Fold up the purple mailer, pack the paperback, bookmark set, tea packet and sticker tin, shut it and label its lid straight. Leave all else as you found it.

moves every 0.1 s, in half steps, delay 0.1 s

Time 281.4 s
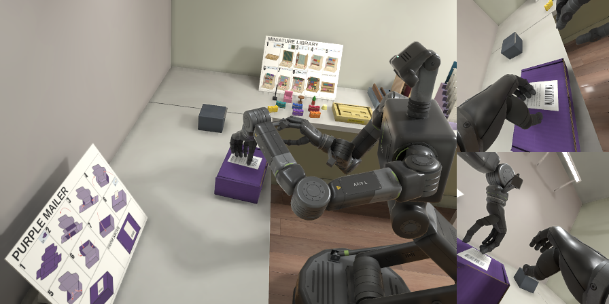C533 R566677554414540530460409509043t515518625i521576625m504576625r487576622l473578609e650727593 L536691532502599490524490404043t515482624i521424625m504424625r488424622l473422609e571664446

L546508490
L528514495
L510518498
L503514500
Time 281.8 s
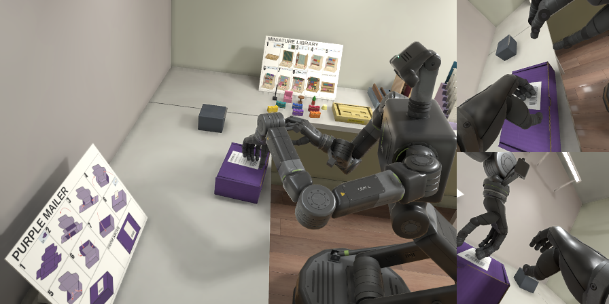C533 R566677554414540530460409509043t515518625i521576625m504576625r487576622l473578609e650727593 L544693530502599490524490404043t515482624i521424625m504424625r488424622l473422609e573665442

L503502500
L501482496
L501460490
L500442476
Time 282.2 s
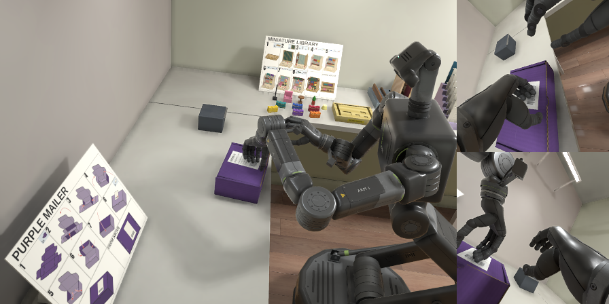C533 R566677554414540530460409509043t515518625i521576625m504576625r487576622l473578609e650727593 L544692530503599490524490404043t515482624i521424625m504424625r488424622l473422609e573664442

L503440460
L507436440
L509434426
L509440429
